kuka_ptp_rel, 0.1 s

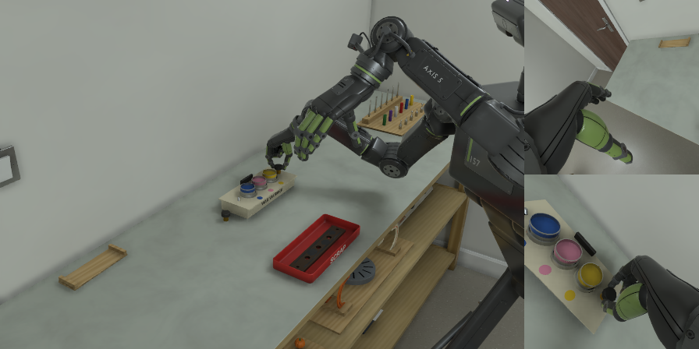R joints 3 36 40 96 24 -83 5, 377 -619 72, -1 -1 -100, 79 -62 0, 9, tips 14 30 124, 15 66 125, 7 43 68, -10 41 60, -21 41 55. L joints 114 18 -75 81 76 -99 59, 533 45 451, 0 0 -100, -100 0 0, 96, tips 15 12 123, 21 -106 124, 4 -106 125, -13 -107 122, -28 -104 102. Torso joints 449. Base. Camera 965 908 885, -29 -84 -46, -95 33 0

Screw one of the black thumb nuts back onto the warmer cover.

R: PTP_REL {A1 3.28, A2 -2.10, A3 -1.90, A4 -0.16, A5 -9.57, A6 -3.45, A7 9.24}
R: GRIP(0.0)
R: SET_index({index_x 0.8, index_y -1.2, index_z -0.4})
R: SET_middle({middle_x 0.0, middle_y 0.0, middle_z -1.6})
R: SET_ring({ring_x 0.1, ring_y 0.5, ring_z -1.2})
R: SET_little({little_x -0.2, little_y 0.0, little_z -1.2})
L: PTP_REL {A1 0.01, A2 0.02, A3 0.01, A4 0.05, A5 0.01, A6 -0.02, A7 0.03}
